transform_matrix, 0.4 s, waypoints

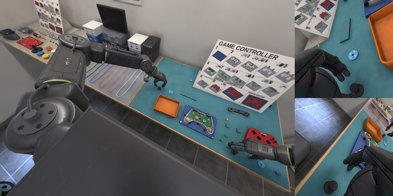R 342 -337 41, 0 0 -100, 1 100 0, 81, tips 13 -10 103, 19 87 105, 5 84 105, -9 34 55, -18 33 50. L 517 161 42, 0 0 -100, -50 87 0, 29, tips 13 -18 104, 20 -60 105, 5 -60 106, -9 -34 56, -17 -33 50. Base. Head 29 59. Camera 113 32 565, 45 25 -85, 48 -88 0
right matrix: -1.000 0.006 0.000 0.342 0.006 1.000 0.000 -0.337 0.000 0.000 -1.000 0.041; gripper: 0.081; thumb: 0.013 -0.010 0.103; index: 0.019 0.087 0.105; middle: 0.005 0.084 0.105; ring: -0.009 0.034 0.055; little: -0.018 0.033 0.050
left matrix: -0.866 -0.500 0.001 0.517 -0.500 0.866 0.001 0.161 -0.001 0.001 -1.000 0.042; gripper: 0.029; thumb: 0.013 -0.018 0.104; index: 0.020 -0.060 0.105; middle: 0.005 -0.060 0.106; ring: -0.009 -0.034 0.056; little: -0.017 -0.033 0.050
base: 0.000 0.000 0.000
head: 0.502 1.024

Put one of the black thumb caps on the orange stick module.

right matrix: -1.000 0.006 0.000 0.342 0.006 1.000 0.000 -0.338 0.000 0.000 -1.000 0.041; thumb: 0.012 -0.007 0.104; index: 0.019 0.088 0.104; middle: 0.005 0.088 0.105; ring: -0.009 0.034 0.056
left matrix: -0.866 -0.500 0.000 0.518 -0.500 0.866 0.000 0.161 0.000 0.000 -1.000 0.037; thumb: 0.013 -0.017 0.105
